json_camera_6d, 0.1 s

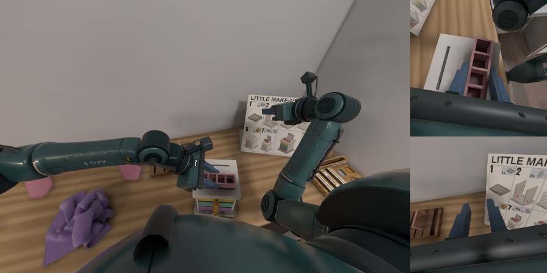R 239 -97 507, -28 -16 95, 94 -23 24, 29. L 29 128 415, 66 49 56, -6 78 -62, 34. Base. Head -15 44. Camera 588, 0 -72 -69
{"right": {"position": [0.239, -0.097, 0.507], "rotation": [-0.178, -0.961, -0.210, 0.945, -0.227, 0.237], "gripper": 0.029}, "left": {"position": [0.029, 0.128, 0.415], "rotation": [0.746, -0.383, -0.545, -0.055, 0.780, -0.623], "gripper": 0.034}, "base": [0.000, 0.000, 0.000], "head": [-0.261, 0.768]}

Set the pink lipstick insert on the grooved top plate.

{"right": {"position": [0.239, -0.097, 0.507], "rotation": [-0.178, -0.961, -0.210, 0.945, -0.227, 0.237], "gripper": 0.029}, "left": {"position": [0.029, 0.132, 0.418], "rotation": [0.745, -0.384, -0.545, -0.054, 0.780, -0.623], "gripper": 0.000}, "base": [0.000, 0.000, 0.000], "head": [-0.259, 0.768]}
